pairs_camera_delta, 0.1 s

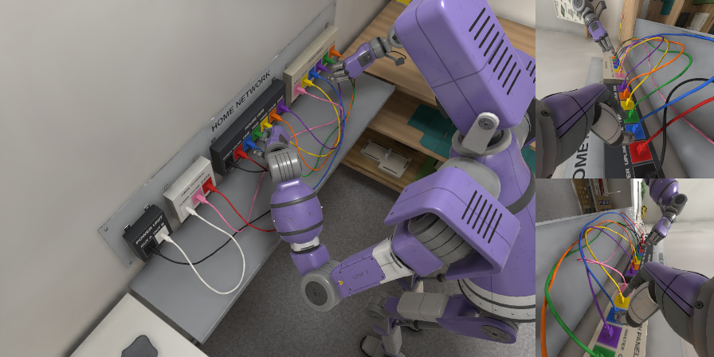R 213 -334 1352, -62 1 78, -56 69 -45, 18, tips 15 24 124, 15 70 126, 6 44 72, -10 40 66. L -16 -89 1184, -59 4 80, -50 77 -41, 17, tips 15 -25 125, 15 -69 126, 7 -43 74, -10 -40 66. Base. Camera 1077, -3 -57 -82

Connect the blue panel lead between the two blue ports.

R: position x=+38 y=-8 z=-23 rotation rx=-0.1 ry=+0.1 rz=-0.1 grip=-1 thumb thumb_x=+0 thumb_y=+0 thumb_z=+0 index index_x=+0 index_y=-1 index_z=+0 middle middle_x=+0 middle_y=+0 middle_z=+1 ring ring_x=+0 ring_y=+1 ring_z=+0 | L: position x=+19 y=+15 z=-39 rotation rx=-0.1 ry=+0.1 rz=-0.1 grip=-1 thumb thumb_x=+0 thumb_y=+0 thumb_z=+0 index index_x=+0 index_y=+0 index_z=+0 middle middle_x=+0 middle_y=+0 middle_z=+0 ring ring_x=+0 ring_y=+0 ring_z=+0 | base forward=+0 left=+0 turn_left=+0.0
